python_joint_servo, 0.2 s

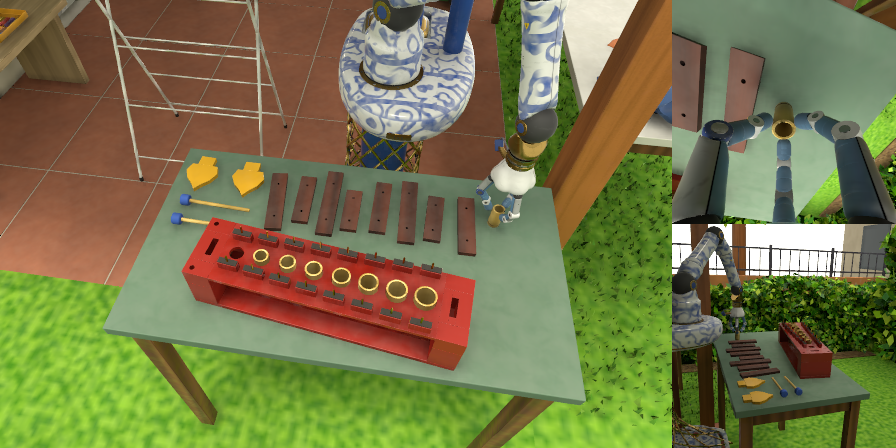R joints -52 42 -8 116 15 23 -46, 349 286 59, 0 0 -100, 21 98 0, 30, tips 0 -23 146, 19 11 146, -20 12 146. Torso joints 588. Base. Camera 1091 16 901, -60 -9 -79, -15 99 0
arm.servo_j([-0.904, 0.731, -0.147, 2.031, 0.262, 0.396, -0.806])
arm.gripper.move(0.030)
arm.move_thumb(0.000, -0.023, 0.146)
arm.move_index(0.019, 0.011, 0.146)
arm.move_middle(-0.020, 0.012, 0.146)
torso.move(0.588)
base.move(0.000, 0.000, 0.000)

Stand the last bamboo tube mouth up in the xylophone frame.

arm.servo_j([-0.901, 0.738, -0.143, 2.030, 0.263, 0.388, -0.808])
arm.gripper.move(0.025)
arm.move_index(0.018, 0.011, 0.145)
arm.move_middle(-0.019, 0.011, 0.146)
